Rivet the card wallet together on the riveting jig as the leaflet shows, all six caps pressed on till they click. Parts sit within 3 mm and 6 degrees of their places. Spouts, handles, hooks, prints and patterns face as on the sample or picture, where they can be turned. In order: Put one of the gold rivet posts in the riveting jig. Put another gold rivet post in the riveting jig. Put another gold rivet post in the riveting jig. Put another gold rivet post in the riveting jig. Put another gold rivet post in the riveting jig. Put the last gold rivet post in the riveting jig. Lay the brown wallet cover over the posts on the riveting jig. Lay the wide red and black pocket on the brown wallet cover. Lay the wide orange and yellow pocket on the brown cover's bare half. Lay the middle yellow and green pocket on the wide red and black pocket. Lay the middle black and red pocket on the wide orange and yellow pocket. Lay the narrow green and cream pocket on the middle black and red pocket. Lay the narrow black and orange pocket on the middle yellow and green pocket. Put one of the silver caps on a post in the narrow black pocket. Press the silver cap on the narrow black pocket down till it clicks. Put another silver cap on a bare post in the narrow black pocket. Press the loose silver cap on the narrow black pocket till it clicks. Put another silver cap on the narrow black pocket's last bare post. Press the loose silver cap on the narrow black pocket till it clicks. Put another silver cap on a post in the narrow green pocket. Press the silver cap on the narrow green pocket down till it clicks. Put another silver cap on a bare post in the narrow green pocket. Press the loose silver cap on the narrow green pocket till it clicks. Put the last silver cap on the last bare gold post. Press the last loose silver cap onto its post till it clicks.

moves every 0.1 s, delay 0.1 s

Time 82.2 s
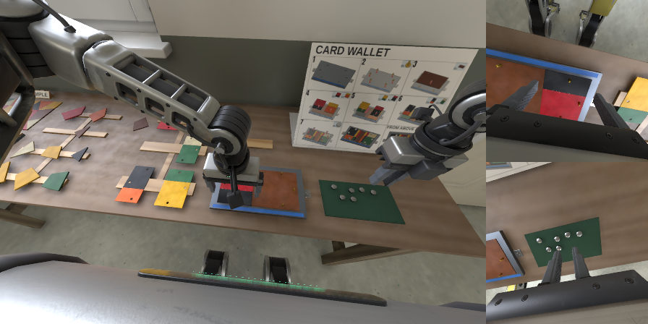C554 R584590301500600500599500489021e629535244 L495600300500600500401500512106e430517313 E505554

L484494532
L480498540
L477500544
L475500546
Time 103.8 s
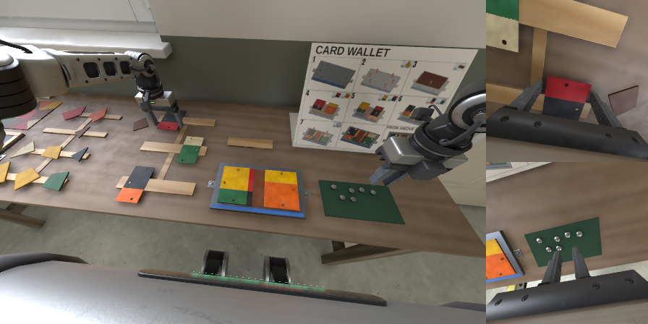C554 R584590301500600500599500489021e629534244 L429608373500600500401500511091e410530307 E505554

hold
hold
L500499500
L500495500500500500495
L500490500
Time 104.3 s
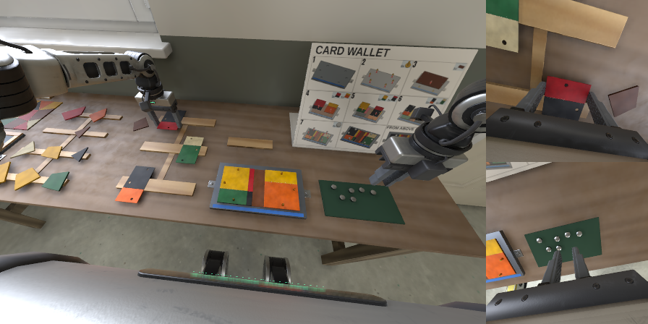C554 R584590301500600500599500489021e629534244 L429608373500600500401500511078e410530307 E505554

L503482499500499500500
L506476497500497500500
L514480492500494500500
L521488487500490500500
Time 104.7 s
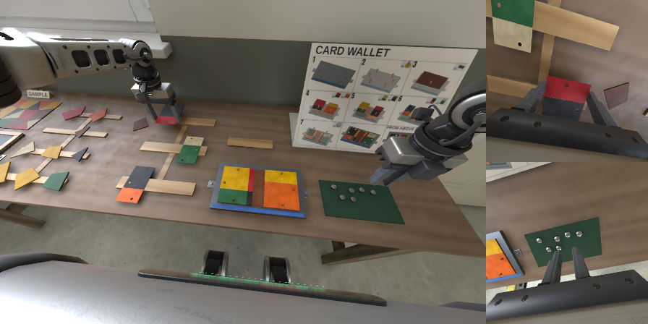C554 R584590301500600500599500489021e629534244 L431600372500600501400500508078e409527306 E505554

L528494483499484500500e500488499
L534498480499477500500e503487500
L536500479500470500500
L535500479500465500500
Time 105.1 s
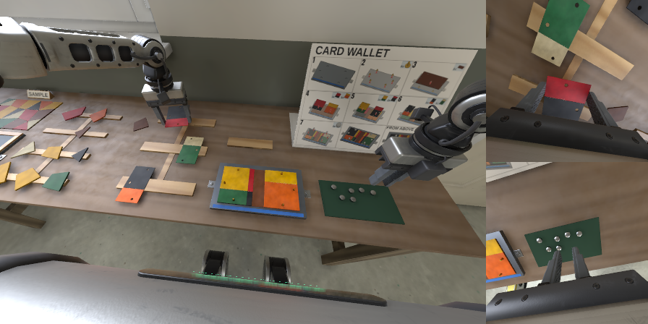C554 R584590301500600500599500489021e629534244 L444598364499600500402500479078e408521305 E505554

L534500480500464499500
L534500481500463499500
L533500481500463500500
L533500481500463500500
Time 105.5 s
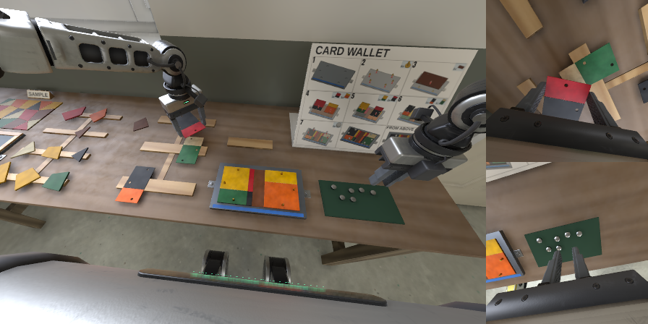C554 R584590301500600500599500489021e629534244 L459598355500600500428500431078e411518307 E505554

L533500481500463500500e516489505
L533500481500463500500
L533500481500463499500
L532500480500463499500
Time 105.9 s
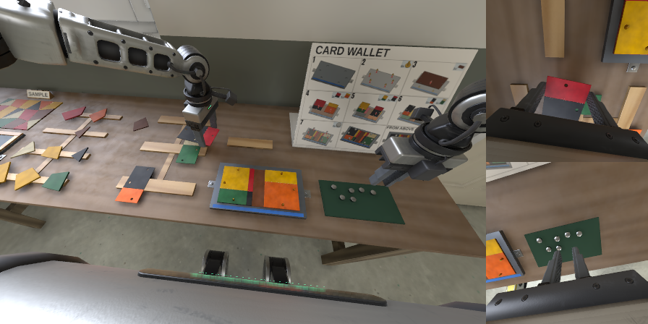C554 R584590301500600500599500489021e629534244 L474598347499600500476500403078e418514309 E505554

L532499481500463500500
L533500481500463500500
L533500480500463500500e527490504
L533500480500463500500
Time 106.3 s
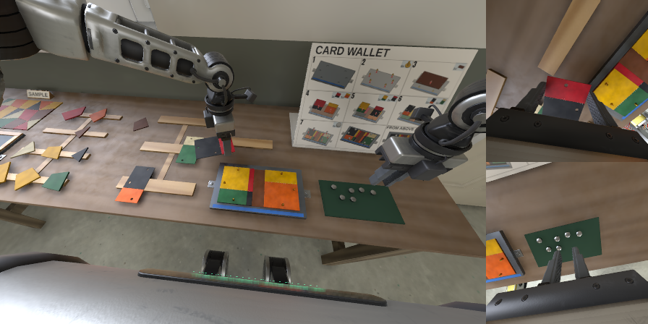C554 R584590301500600500599500489021e629534244 L489598338500600500531500405078e428512312 E505554

L533500481500463499500
L533500481500463499500
L533500481500463500500
L535500480500463500500
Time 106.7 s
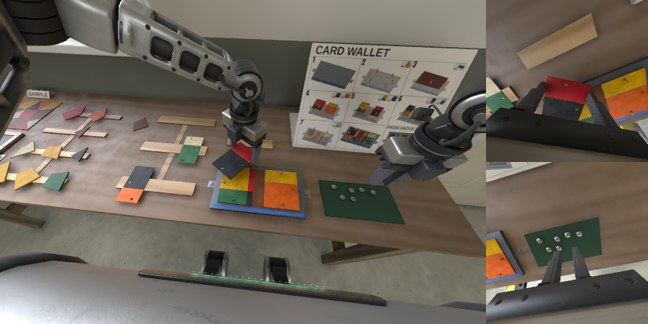C554 R584590301500600500599500489021e630534244 L503598329500600500577500436078e440508313 E505554

L537500478500466500500
L539499477500470500500e539494494
L538499478500478499500e537496493
L534501481500486499500
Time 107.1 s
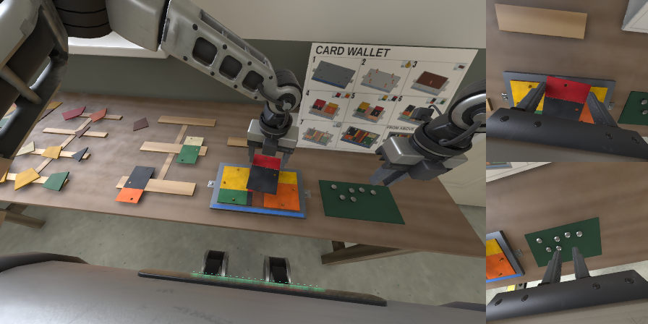C554 R584590301500600500599500489021e630534244 L520597319500600500598500479078e457506311 E505554

L526505485500493500500
L518509489500497500500
L509511494
L503511498
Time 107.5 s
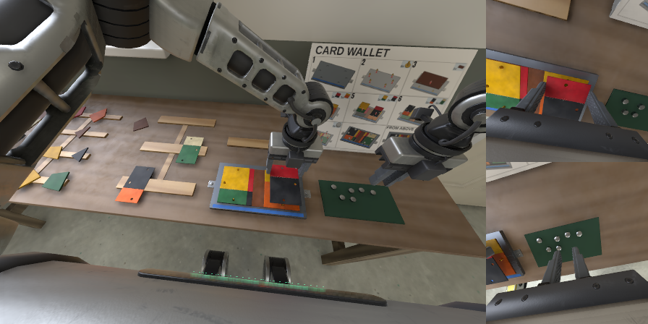C554 R584590301500600500599500489021e629534244 L530600313500600500599500489078e468507309 E505554

hold
L500502500
hold
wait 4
L500502500
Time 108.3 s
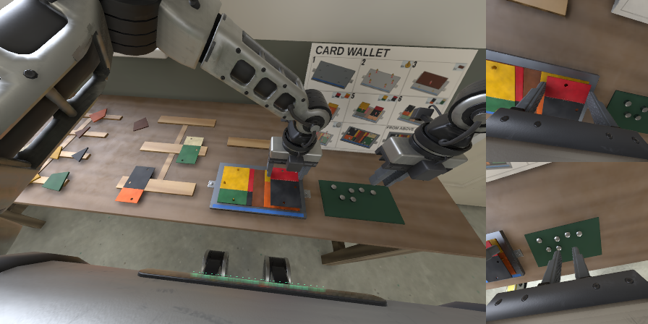C554 R584590301500600500599500489021e629534244 L531603313500600500599500489078e470509309 E505554

L500504500500501500500
L500505500
L500505500e499506502
L500505500e497511504
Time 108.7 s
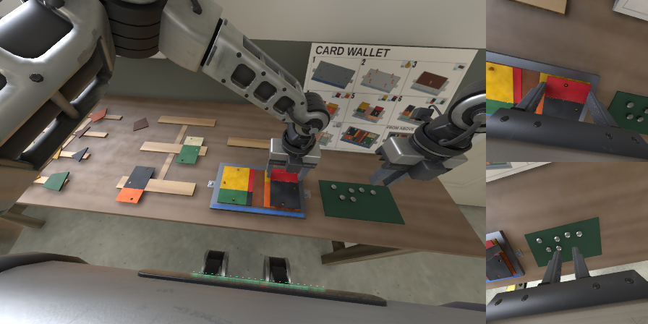C554 R584590301500600500599500489021e629534244 L531604313500600500599500488078e470510309 E505554

L500504500e497508503
L500503500e499506502
Le499502501
hold
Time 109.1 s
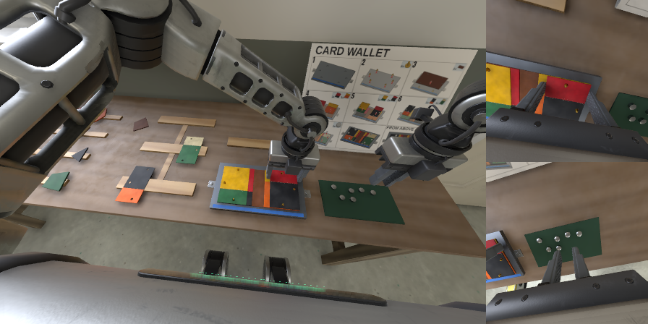C554 R584590301500600500599500489021e629534244 L531606313500600500599500488078e469514311 E505554

hold
hold
L500500500500500500510
L500500500500500500509
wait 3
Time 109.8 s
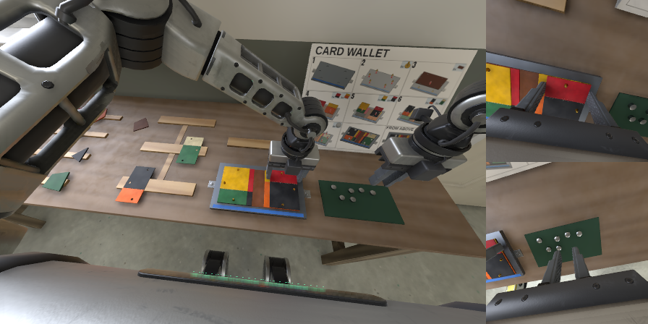C554 R584590301500600500599500489021e629535244 L531606313500600500599500488087e469514311 E505554

hold
L500497500
L500492500
L498486501
L494480503
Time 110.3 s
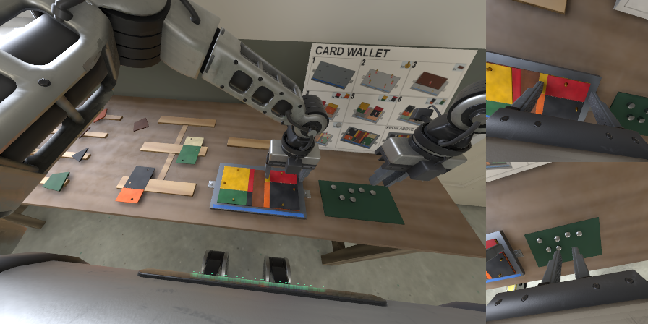C554 R584590301500600500599500489021e629535244 L531605313500600500599500488087e468513311 E505554

L486481508
L476489512
L466495517500500500489
L458499521
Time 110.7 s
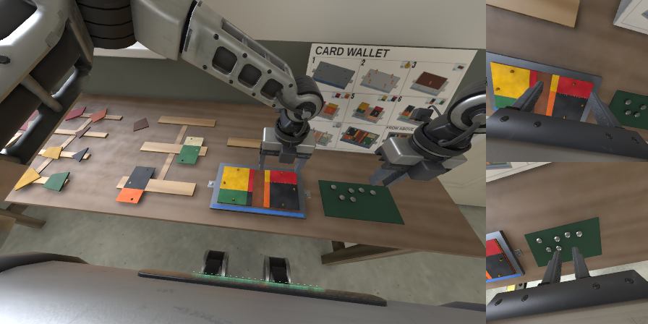C554 R584590301500600500599500489021e629535244 L524597317500600500599500488087e461508311 E505554

L453500524
L453500524
L453500524
L453500524
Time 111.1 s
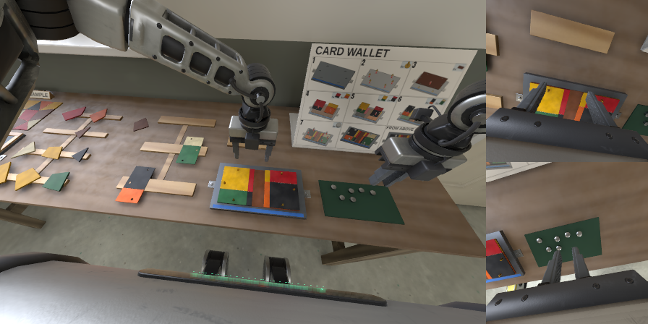C554 R584590301500600500599500489021e629535244 L505597327500600501599500488076e443507312 E505554

L452501524
L452500524
L452500524e463511492
L453500524500499500500
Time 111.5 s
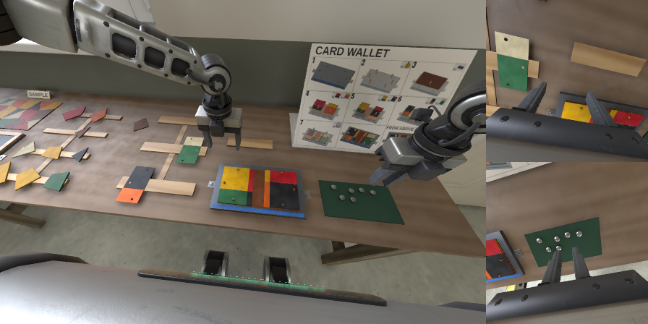C554 R584590301500600500599500489021e629535244 L483597337500600500599500488076e426508310 E505554

L455501522
L459500521e474513491
L466504517500500501500e481515494
L475512512
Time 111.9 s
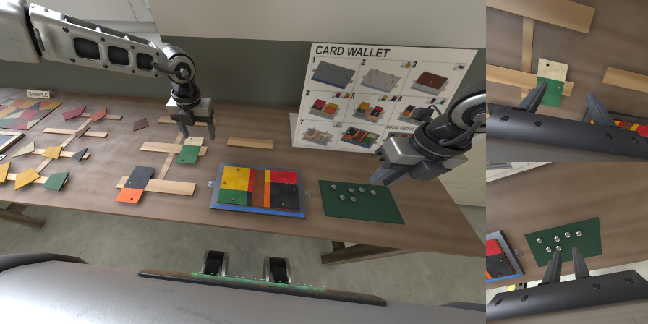C554 R584590301500600500599500489021e629534244 L464597347501600500599499489076e411513306 E505554

L486515507
L495514503
L499510501
hold
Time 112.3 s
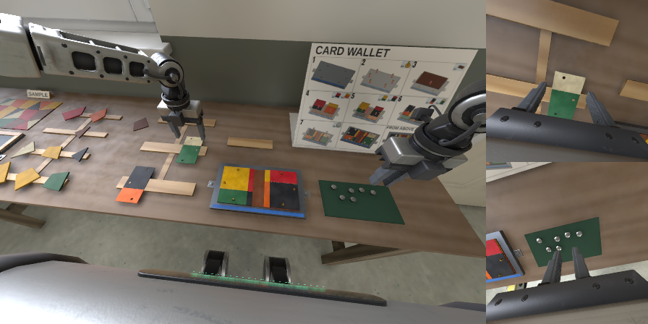C554 R584590301500600500599500489021e629534244 L456603351500600500599500489076e409518305 E505554

hold
hold
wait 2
L501505500
L502510500
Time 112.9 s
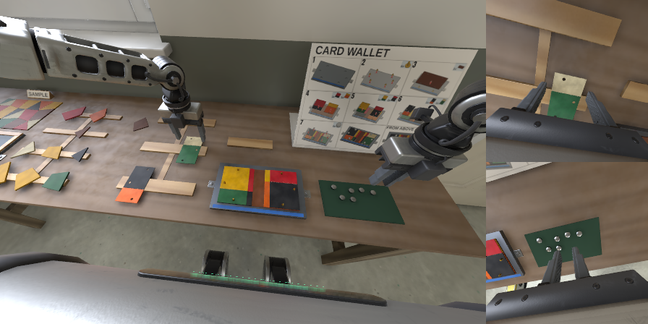C554 R584590301500600500599500489021e629534244 L456604351500600500599500489076e409518306 E505554

L502512500
L501510500
hold
hold
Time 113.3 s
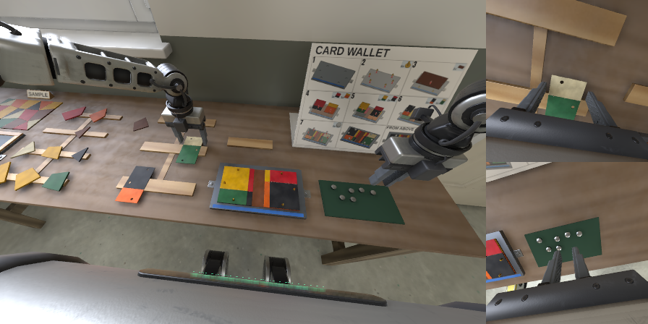C554 R584590301500600500599500489021e629534244 L457608351500600500599500489076e410520306 E505554

L500500501500500500484
hold
L500500500
hold
